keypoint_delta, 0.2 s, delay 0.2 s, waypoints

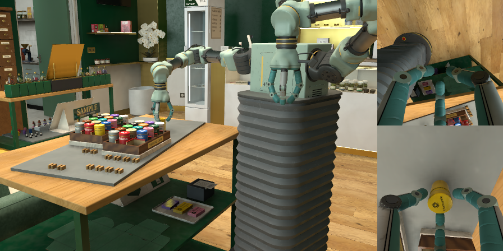R -140 392 1782, 0 100 0, 70 -1 -71, 51, tips 0 -34 147, 29 17 147, -29 17 147. L 286 178 1088, 0 100 0, -31 0 -95, 26, tips 0 21 147, 18 -10 147, -18 -11 147. Base. Camera 470, 0 23 97, 100 0 0

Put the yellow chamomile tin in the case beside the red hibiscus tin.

R501501499505499496492500508t500505500i496497500m504498500 L502500500499500505496500496t500500501i500500500m500500500 B500500500
